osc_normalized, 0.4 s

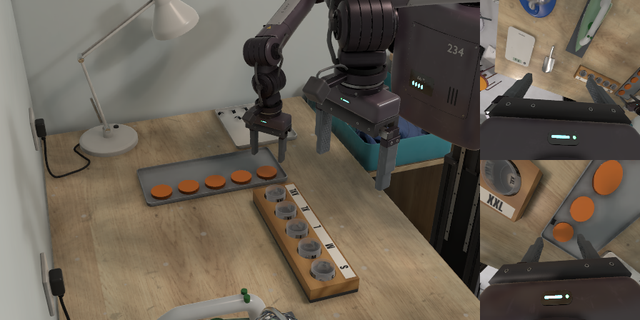R 240 -408 876, 0 0 -100, 39 -92 0, 69. L 557 179 1270, 0 0 -100, 0 -100 0, 110. Base. Camera 1148 722 1774, -49 -68 -53, -81 59 -1

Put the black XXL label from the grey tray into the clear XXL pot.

[-0.019, -0.049, -0.200, 0.014, -0.003, 0.051, -0.25, 0.005, 0.001, -0.004, 0.000, 0.000, 0.000, -1.00, 0.000, 0.000, 0.000]
